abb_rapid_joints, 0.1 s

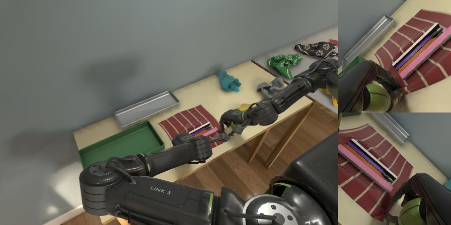R joints 74 37 -102 128 28 -82 93, 395 -76 815, 1 0 -100, 99 12 1, 13, tips 15 27 125, 16 66 125, 6 44 74, -10 40 66, -22 39 59. L joints 83 45 -114 129 -154 70 -85, 402 126 804, 1 0 -100, -99 14 -1, 0, tips 21 -49 121, 22 -60 126, 6 -44 120, -11 -43 56, -22 -41 51. Torso joints 380. Base. Camera 53 390 1515, 59 -32 -74, -50 -87 -2
T_ROB_R: MoveAbsJ [73.6,36.7,-101.7,128.3,28.0,-82.2,93.0], vmax, fine, tool0;
T_ROB_R: g_MoveTo 12.8;
T_ROB_R: Set_thumb [15.1,26.8,124.6];
T_ROB_R: Set_index [15.6,65.8,125.2];
T_ROB_R: Set_middle [6.2,43.6,74.5];
T_ROB_R: Set_ring [-9.8,39.8,66.2];
T_ROB_R: Set_little [-21.6,38.8,59.0];
T_ROB_L: MoveAbsJ [82.6,44.9,-113.9,129.1,-153.6,70.1,-85.0], vmax, fine, tool0;
T_ROB_L: g_MoveTo 0.0;
T_ROB_L: Set_thumb [20.6,-48.9,121.1];
T_ROB_L: Set_index [22.0,-60.4,126.4];
T_ROB_L: Set_middle [6.3,-44.4,119.9];
T_ROB_L: Set_ring [-10.5,-42.8,55.9];
T_ROB_L: Set_little [-22.2,-41.5,50.6];
Set_torso [380.4];
Set_base [0.0,0.0,0.0];

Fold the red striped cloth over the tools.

T_ROB_R: MoveAbsJ [73.2,36.6,-101.9,127.8,27.5,-81.9,93.1], vmax, fine, tool0;
T_ROB_R: g_MoveTo 12.7;
T_ROB_R: Set_thumb [15.2,26.8,124.5];
T_ROB_R: Set_index [15.4,66.1,125.2];
T_ROB_R: Set_middle [6.8,43.6,74.1];
T_ROB_R: Set_ring [-9.8,39.7,66.2];
T_ROB_R: Set_little [-21.4,38.8,59.1];
T_ROB_L: Set_thumb [19.6,-74.1,106.2];
T_ROB_L: Set_index [19.8,-38.1,117.2];
T_ROB_L: Set_middle [4.7,-39.3,116.3];
T_ROB_L: Set_ring [-10.7,-43.0,55.8];
T_ROB_L: Set_little [-21.7,-41.5,50.9];
Set_base [0.0,0.1,0.0];
